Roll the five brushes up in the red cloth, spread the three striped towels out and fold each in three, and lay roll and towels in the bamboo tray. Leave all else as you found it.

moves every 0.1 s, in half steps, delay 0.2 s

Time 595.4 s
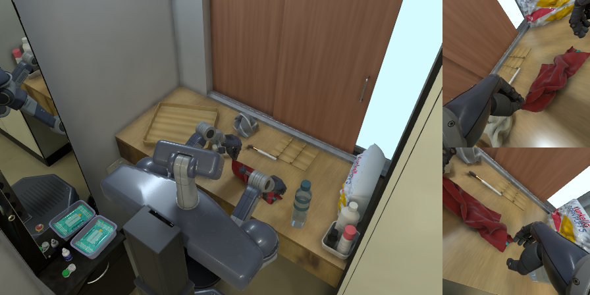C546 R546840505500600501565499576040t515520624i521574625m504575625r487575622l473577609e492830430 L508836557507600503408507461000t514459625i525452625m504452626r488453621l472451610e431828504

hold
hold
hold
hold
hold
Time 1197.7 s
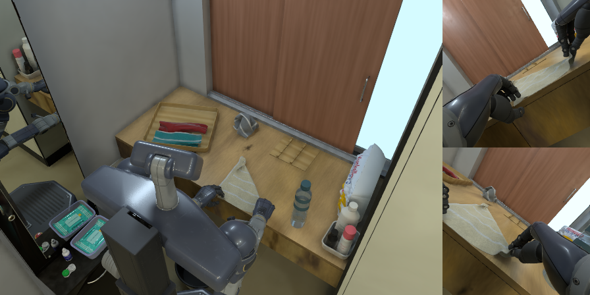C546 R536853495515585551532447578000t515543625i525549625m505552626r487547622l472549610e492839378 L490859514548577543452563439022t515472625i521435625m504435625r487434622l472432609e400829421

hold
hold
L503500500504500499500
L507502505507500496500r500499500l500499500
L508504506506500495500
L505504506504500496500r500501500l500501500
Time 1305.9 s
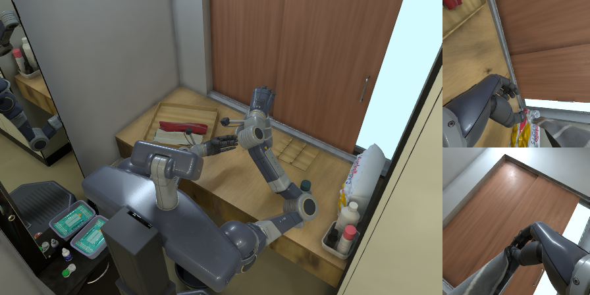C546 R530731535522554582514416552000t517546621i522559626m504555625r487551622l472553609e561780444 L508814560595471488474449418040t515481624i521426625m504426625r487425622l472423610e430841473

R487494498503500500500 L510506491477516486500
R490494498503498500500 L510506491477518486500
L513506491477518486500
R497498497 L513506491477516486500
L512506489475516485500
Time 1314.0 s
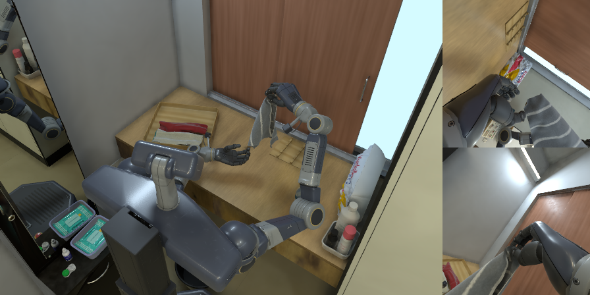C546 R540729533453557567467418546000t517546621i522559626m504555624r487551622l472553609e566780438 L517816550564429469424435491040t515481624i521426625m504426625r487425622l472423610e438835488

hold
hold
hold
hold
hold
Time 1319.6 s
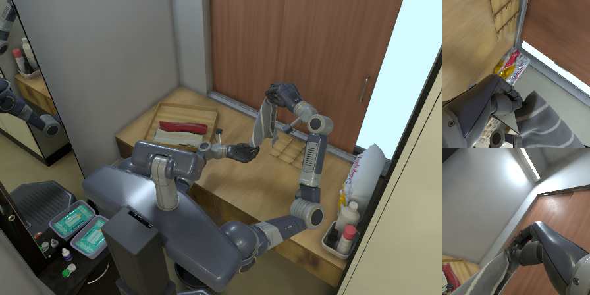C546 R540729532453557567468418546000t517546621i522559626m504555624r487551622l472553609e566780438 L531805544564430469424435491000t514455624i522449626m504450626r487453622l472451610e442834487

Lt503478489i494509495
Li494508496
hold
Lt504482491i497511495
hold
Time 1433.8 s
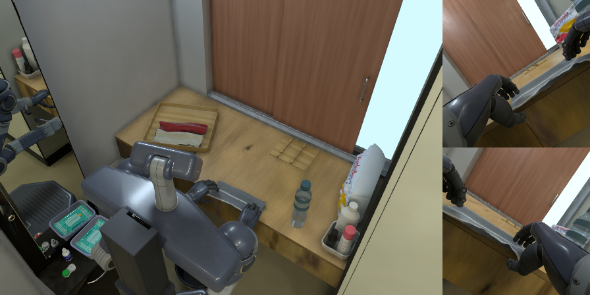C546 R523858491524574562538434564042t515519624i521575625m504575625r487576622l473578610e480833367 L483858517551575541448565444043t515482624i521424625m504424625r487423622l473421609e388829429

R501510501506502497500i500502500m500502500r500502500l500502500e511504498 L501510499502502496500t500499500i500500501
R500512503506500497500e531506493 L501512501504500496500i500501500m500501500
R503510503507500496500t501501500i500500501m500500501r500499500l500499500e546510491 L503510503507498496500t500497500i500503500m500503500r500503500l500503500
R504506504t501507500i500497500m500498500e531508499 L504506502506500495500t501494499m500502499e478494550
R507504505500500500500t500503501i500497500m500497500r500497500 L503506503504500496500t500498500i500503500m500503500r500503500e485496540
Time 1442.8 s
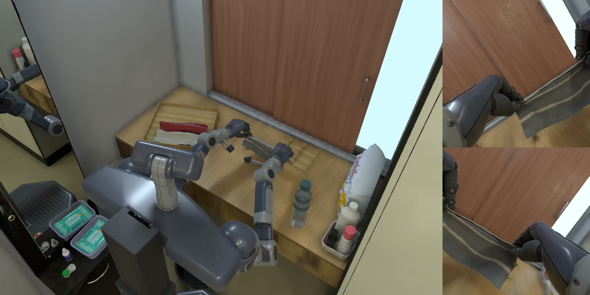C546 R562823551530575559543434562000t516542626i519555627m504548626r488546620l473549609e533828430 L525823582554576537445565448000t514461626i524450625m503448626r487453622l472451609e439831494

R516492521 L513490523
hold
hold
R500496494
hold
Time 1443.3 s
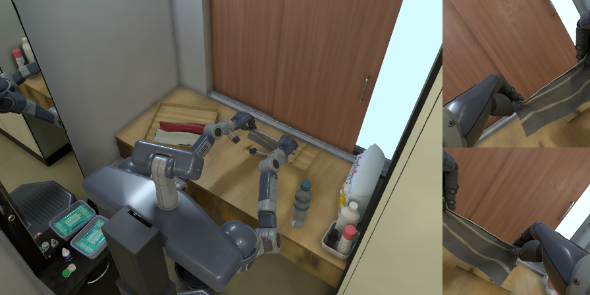C546 R567821559530576558544435562000t516542626i519555627m504548626r488546620l473549609e535822437 L530821591553577536444564447000t514461625i524450625m503448626r487453622l472451609e443825502

B500500501
B499502510
B497506527
B495509544
B494511555
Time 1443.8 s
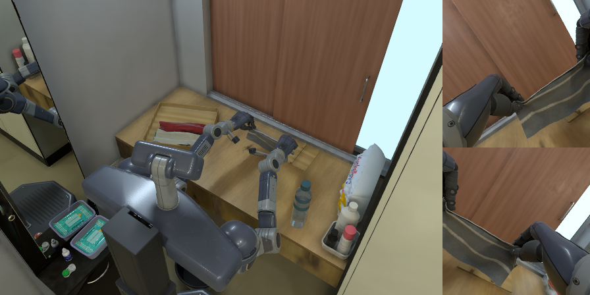C546 R564821561529576559542435563000t516542626i519555627m504548626r488546620l472549609e533822440 L526821592552577537445564446000t514461625i524450625m503448626r487453622l472451609e438825501

B493513558
B494512554
B495509544
B497505529
B499502513
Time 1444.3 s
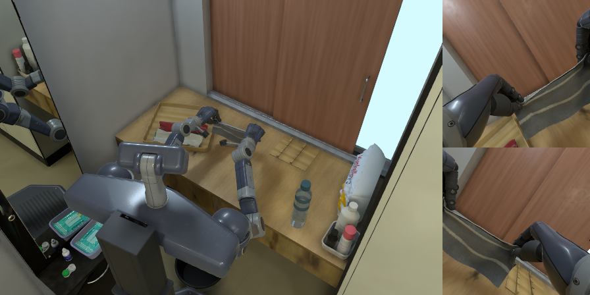C546 R523821582517576563528435570000t516542626i519555627m504548626r488546620l473549609e518822457 L480821604544577547457564436000t514461625i524450625m503448626r487453622l472451609e414825498

B501502513
B502505528
B502507546
R492498500499500499500 B502509557
B503510561
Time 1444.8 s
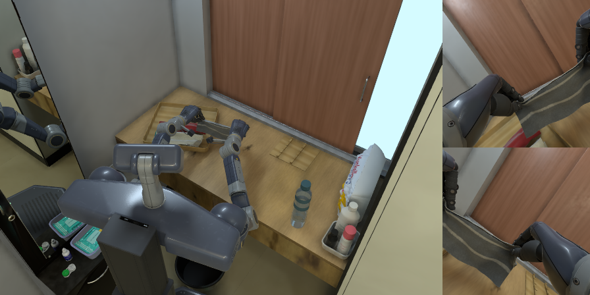C546 R506821589510576565522435573000t516542626i519555627m504548626r488546620l472549609e511822465 L461821608539577551463564432000t514461625i524450625m503448626r487453622l472451609e403825496

B503510558
B502508549
B501505536
B501502518
hold
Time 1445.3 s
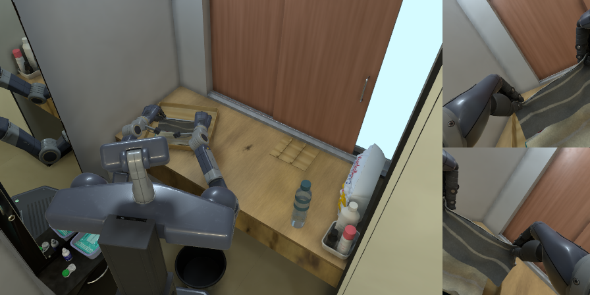C546 R465821601498576565507435576000t516542626i519555627m504548626r488546620l473549609e497822479 L417821610529577557477564426000t514460625i524450625m503448626r487453622l472451609e385825490

hold
hold
hold
hold
R500498497 L500498497
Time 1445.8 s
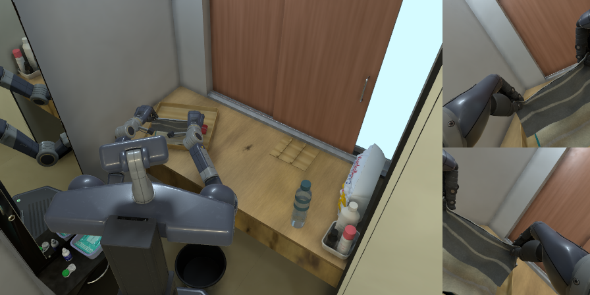C546 R459821602496576565505435576000t516542626i519555627m504548626r488546620l473549609e495822481 L411821610527577558479564426000t514460625i524450625m503448626r487453622l472451609e382825488

hold
hold
hold
hold
hold
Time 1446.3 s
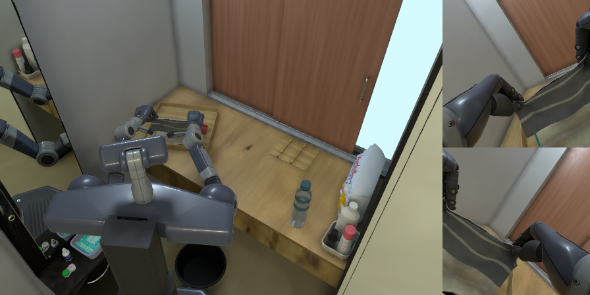C546 R459821602496576565505435576000t516542626i519555627m504548626r488546620l473549609e495822481 L411821610527577558480564426000t514460625i524450625m503448626r487453622l472451609e383825488

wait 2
R503498516503500500500 L502502514503500500500
R507498534506500500500 L505506533506500497500
R508498541508500500500 L508508539506500497500
R507498540508500500500 L508506536507500499500
R505498533507500499500 L506504530507500499500
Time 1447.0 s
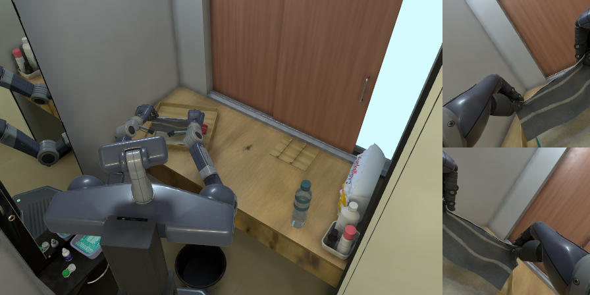C546 R459821606496575566505434575000t516542626i519555627m504548626r488546620l473549609e494820483 L412822613527575560480565427000t514460625i524450625m503449626r487453622l472451609e383823491

R506496527 L504506526
R504498526503500500500 L505506523504500499500
R506498524504500502500 L503504521
R506500522506500500500 L503506519503500500500
R505500517 L503506516503498500500
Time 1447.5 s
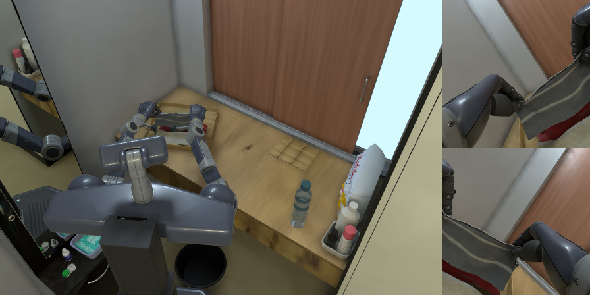C546 R461821616496571570505430571000t516542626i519555627m504548626r488546620l473549609e490813489 L414824623529572563481569430000t514460625i524450625m503449626r487453622l472451609e383815498

R504502510 L502508511
R503506506 L503508506
R501508501 L500508500
R502512496 L500512494
R502514490 L499514490
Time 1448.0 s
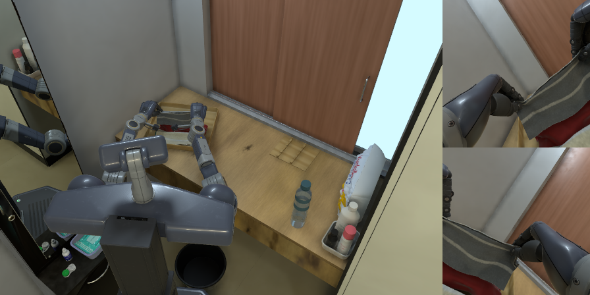C546 R461823621496570572505429570000t516542626i519555627m504548626r488546620l473549609e487810492 L414827628529571564481570431000t514460625i524450625m503449626r487453622l472451609e385812500

R501516486497500500500 L501514486497500500500
R499516482494500500500 L499514482496500501500
R500518479494500500500 L497514479496500501500
R500520476494500500500 L497516476494500503500
R498520474493500501500 L496516474494500503500
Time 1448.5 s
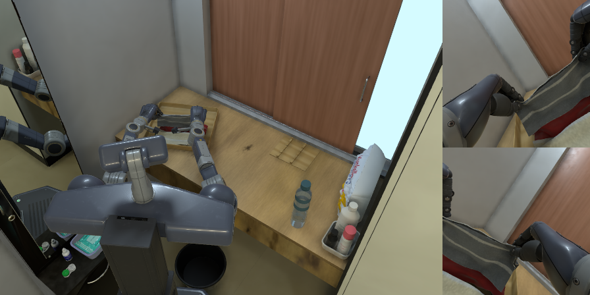C546 R461828619496572570505431572000t516542626i519555627m504548626r488546620l473549609e488813489 L414832625528573563481568430000t514460625i524450625m503449626r487453622l472451609e385815498

R497522473493500501500 L496516474493500501500
R497522473494500500500 L497516473493500501500
R497522473493500501500 L497516473494500503500
R498524474490500501500 L498516474491500502500
R498522474492500500500 L497514476491500502500
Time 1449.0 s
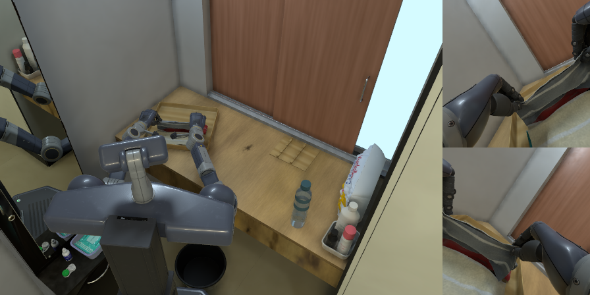C546 R460835612496576565505435576000t516542626i519555627m504548626r488546620l473549609e489819485 L413838619527577558480564425000t514460625i524450625m503448626r487453622l472451609e382821493

R497522473492500500500 L497516476491502502500
R496520474490500501500 L497514476490500504500
R497520476489498502500 L497514476490500504500
R500518479490500501500 L498512477489500502500
R498516480489500499500 L498512480489500502500
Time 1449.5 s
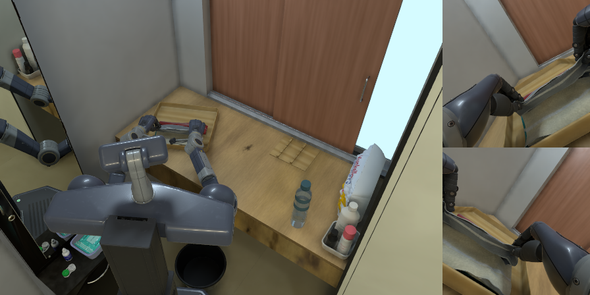C546 R459842605496581558505442582000t516542626i519555627m504548626r488546620l473549609e491822481 L412843613525582551478556420000t514460625i524450625m503448626r487453622l472451609e382824489

R498514483489500499500 L501510483491500502500
R498510486492500500500 L498508486493500504500
R498508486493500501500 L499506487493502504500
R499508487493500501500 L499506487493500501500
R501508489493500501500 L499506487493500501500
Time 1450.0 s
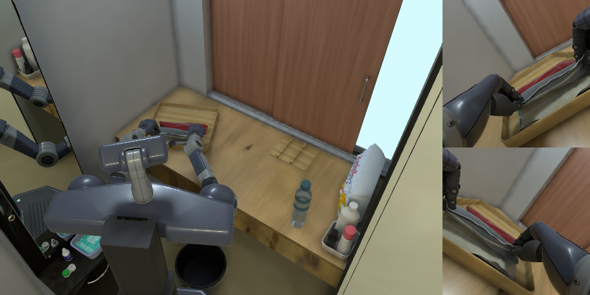C546 R458846601495586550505450587000t516542626i519555627m504548626r488546620l473549609e491823480 L411846608523587544477548416000t514460625i524450625m503448626r487453622l472451609e382825488

R499506490493500501500 L501506489493500501500
R499502493 L499502493496500501500
L500500497499500501500
L500498497
hold
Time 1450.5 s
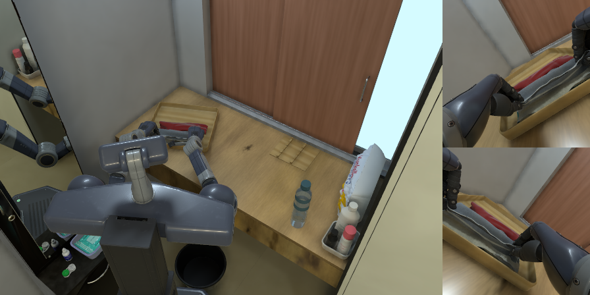C546 R458848598495589545506455589000t516542626i519555627m504548626r488546620l473549609e491823480 L411848606522589539477544413000t514460625i524450625m503448627r487453622l472451609e382825487

hold
hold
hold
R503496497 L502496496
hold
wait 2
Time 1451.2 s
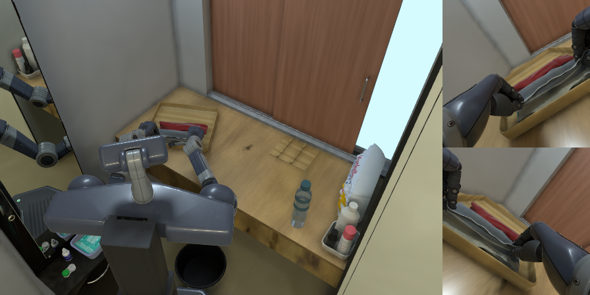C546 R458848598495589545506455589000t516542626i519555627m504548626r488546620l473549609e492823480 L411848606522590539476543413000t514460625i524450625m503448627r487453622l472451609e382826487

R500502494 L502500496
R500504494 L500502494
R502504493 L499504493
R502504493t502529487 L499504493t504470487
R502500496t501520492i501486495m501497497r499504501l499503501 L500500497t503478491i496510496m501505496r500496500l500497500
R501496501t499503497i502498498m500506499r499511501l500507500 L501496501t502495497i497498499m501497498r500493500l500493500
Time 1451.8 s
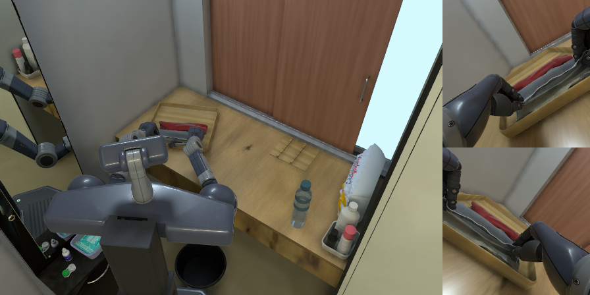C546 R458849598495589545506455589000t516542626i519555627m504548626r488546620l473549609e492824479 L411849605522590539476543413000t514460625i524450625m503448627r487453622l472451609e382826486

R501496504t498491499i502508500m500512500r500510501l499512501e505490512 L503494503t501506499i498492500m501490500r500489500l500487500
R501496504t497498499i500497498m500504500r500504501l500504500 L503494503t502500499i498497499m501500499r500496500l500496500
R503494503t498489499i500505498m500510500r500508500l499508500 L503496503t502509500i498490499m500493500r500492499l500494500
R501494501t499495500i500501499m500503500r500504500l501503500 L501496504t501505500i499494500m500498499r500495500l500497500
R510494502t500491500i500509500m500508500r500508500l500507500 L496494504t500509500i500491500m500492500r500491500l500493500
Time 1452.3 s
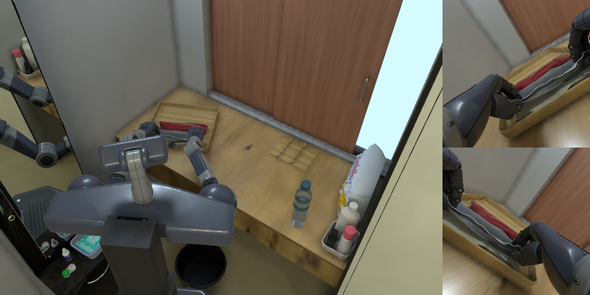C546 R458849599495589545506455589004t515538624i521557626m504557626r488555622l472558610e492823480 L411848606522590539476543413003t515462624i521445625m504443626r487444622l472441609e382825488

R517494501t500496500i500504500m500503500l501505500 L488492505t500504500i500497500m500497500r500496500l500495500
R521494500t500493500i500507500m500506500r500507500l500508500 L483492505t500506500i500494500m500494500r500493500l500492500
R521494500t500497500i500503500m500503500r500504500l501504500 L483494505i500497500r500496500l500495500
R520494498t500495500i500505500m500505500r500505500l500505500 L483494505t500505500i500495500m500495500r500495500l500494500
R520494498 L483494505e485488511
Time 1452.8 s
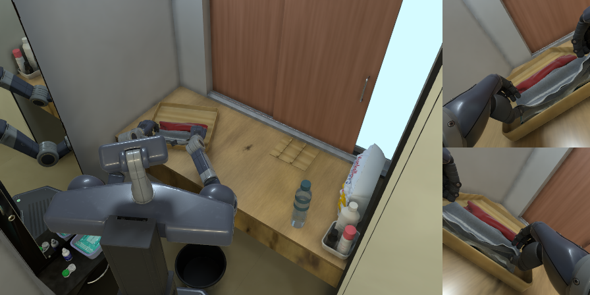C546 R462848599495589545506455589022t515528624i521565625m504565625r488566622l472568610e494823480 L408847608522590539476543413022t515472624i521434625m504435625r487434622l472432609e381824489

R521496497 L483494502m500498500
R522496494r500501500 L482496501
R522496494 L484496501
R520494495 L484494501
R514488495 L489488499
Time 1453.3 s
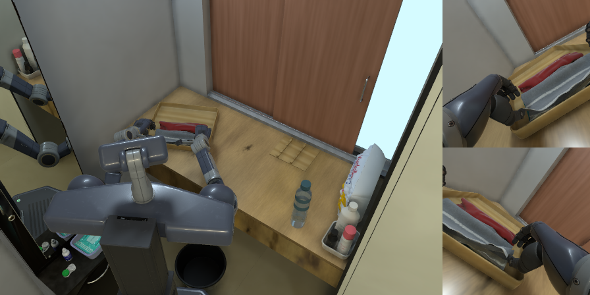C546 R467847599495589545506455589029t515525624i521569625m504569625r488569622l472571610e497824479 L404847609522590539476543413029t515475624i521431625m504431625r487431622l473428609e378822490

R509480495 L493478498
R503474494 L497472497
R500472494 L500470494
R496468493497500500500 L503466492499500501500
R492464491494500500500 L508464488494500503500
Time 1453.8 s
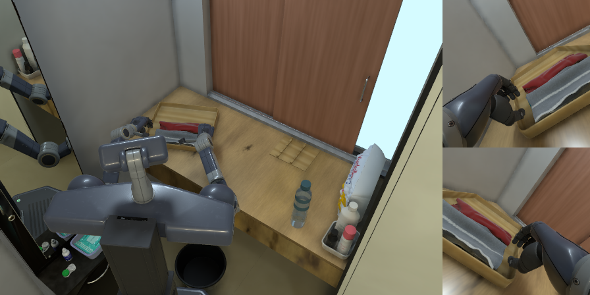C546 R470842598495589546506455589030t515525624i521569625m504569625r488570622l472571610e499824479 L401842609522590539476543413030t515475624i521431625m504431625r487431622l473428609e377821491

R486458488494498500500 L511460485494500503500
R485458487494498500500 L512458484493500501500
R485458487493500501500 L512458481493500501500
R486460488493500501500 L511460482496500501500
R492476491 L506476489
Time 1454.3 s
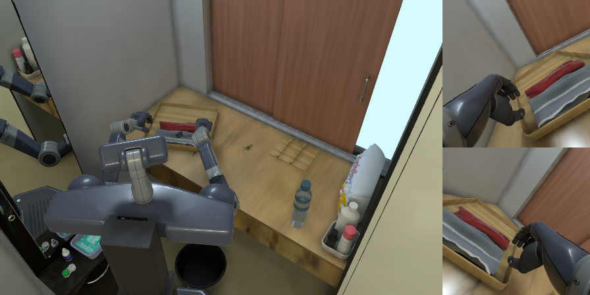C546 R467832596494591541505459591030t515525624i521569625m504569625r488570622l472571610e498821482 L403832606520592534476539411030t515475624i521431625m504431625r487431622l473428609e377820493

R497492494 L503490494499502501500
R500498497 L501498499
L500498500500500500500
R504498499t500495500i500505500m500505500r500505500l500505500 L502498496t500505500i500496500m500495500r500495500l500496500
R518490499501492499500t500487500i500513500m500513500r500512500l500512500 L512490489t500513500i500487500m500487500r500488500l500488500
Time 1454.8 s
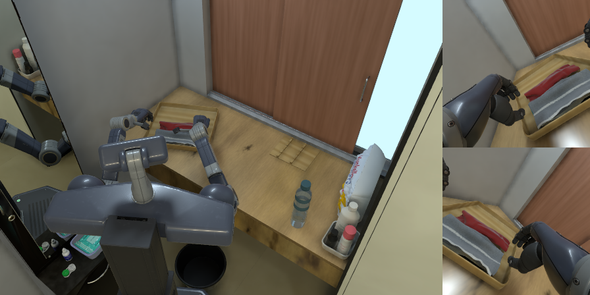C546 R465828594494592539505462592030t515525624i521569625m504569625r488570622l472571610e498820483 L404828604520593532475537410030t515475624i521431625m504431625r487431622l473428609e377819494

R534484499501484499500t500480500i500519500m500517500r500516500l501517500 L522482483501502499500t500520500i500481500m500481500r501484501l501484500
R541482501500482500500m500515500r500514500 L526478481503504500500t500516500m500485500r501486500
R541482501500480500500r500510500 L525478480503502500500r500490500
R541484501500480500500i500503500l500503499 L525478480501502499500l499497499
R541484501500482500500 L525480480501502499500
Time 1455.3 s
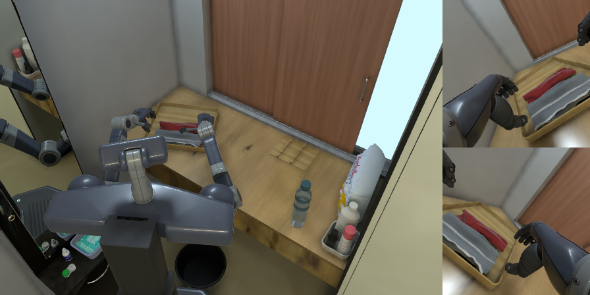C546 R472825595490592538495461592067t514506624i521588625m504587625r488587622l473589609e504819483 L408824601521592534474538411067t515494624i521412625m504412625r488414622l473411609e378821492

R541482501500482500500 L524478481503502500500
R540484499500480500500t500498500i500503500m500503500r500503500l500504499 L522478480503504500500t500503500i500497500m500497500r500497500l500495498
R537486499501482501500t500489500i500511500m500512500r500511500l500509496 L521478481t500511500i500488500m500488500r500489500l500493497
R535486500501484501500t501485499i500516499m500517500r500516500l500511495e528480507 L519478483501502499500t500516499i500484499m500483500r500484500l500488495
R533488500500484500500t501487499l499510495 L519476483501502499500
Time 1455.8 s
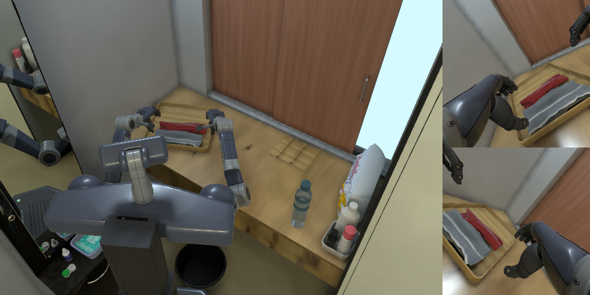C546 R483821595484592536478461589073t514503624i521591625m504590625r488592622l472593608e512815484 L415819596522591535472540413073t515498624i521409625m504409625r487408622l473410609e380822491

R534490499500486500500 L519476483501502499500l499492496
R534490499500486500500 L518476484l499494497
R533490500500484500500 L516478482501502499500
R533490500500484500500 L518476481
R531490499500486500500 L518478481503502500500
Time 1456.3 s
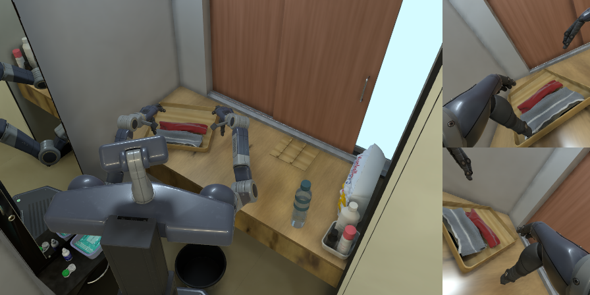C546 R492818596479592533465461585096t515488623i521606624m504606625r488606622l472604602e518810486 L420813592523590536472541414096t515512623i521395624m504394625r487394622l473398604e381822491

R531488499500486500500 L516478482503502500500
R530490500500486500500 L515480484501502499500
R518494499500490500500 L510486491
hold
hold
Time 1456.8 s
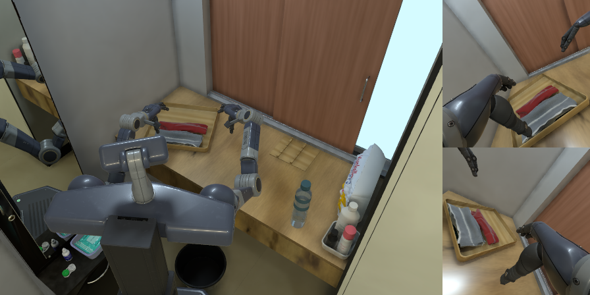C546 R500816596474592530453461579096t516488623i521606624m504606625r488606622l472604602e520803489 L425807588524590537470543415096t515512623i521395624m504394625r487394622l472396602e383822492

L497498497
hold
hold
R499498496
L497500497
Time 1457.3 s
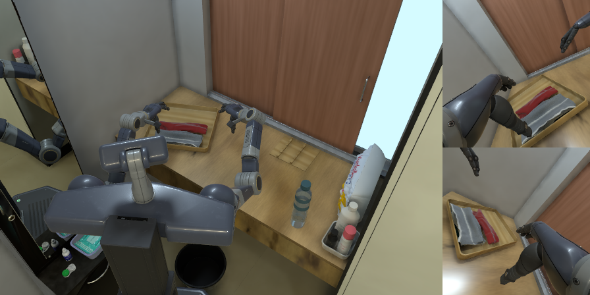C546 R501816596474592530453461579096t516488623i521606624m504606625r488606622l472604602e520803489 L425807588525590537470543415096t515512623i521395624m504394625r487394622l472396602e383822492

R497498497
L499498499
L499498499
hold
hold
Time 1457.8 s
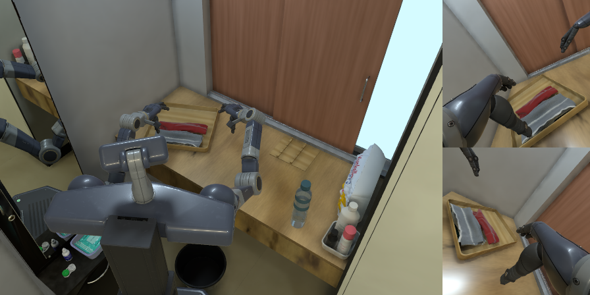C546 R500816596474592530453461579096t516488623i521606624m504606625r488606622l472604602e520803489 L425807588525590537470543415096t515512623i521395624m504394625r487394622l472396602e383822492

hold
hold
hold
hold
hold
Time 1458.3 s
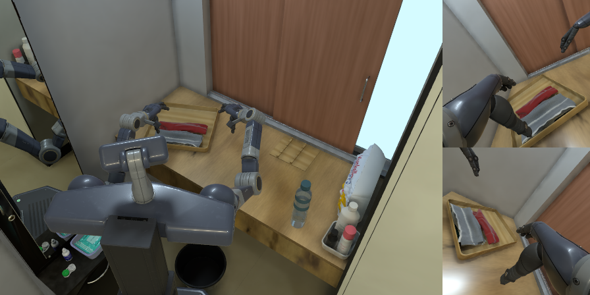C546 R500816596474592530453461579096t516488623i521606624m504606625r488606622l472604602e520803489 L425807588525590537470543415096t515512623i521395624m504394625r487394622l472396602e383822492

hold
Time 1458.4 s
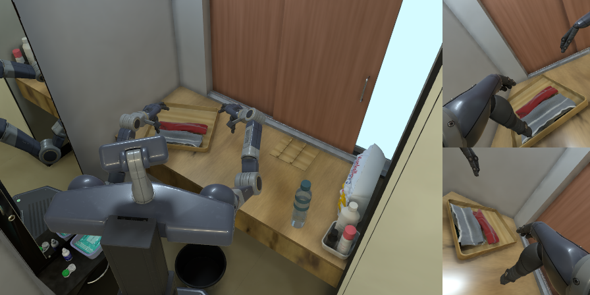C546 R500816596474592530453461579096t516488623i521606624m504606625r488606622l472604602e520803489 L425807588525590537470543415096t515512623i521395624m504394625r487394622l472396602e383822492

hold
hold
hold
hold
hold
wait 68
done
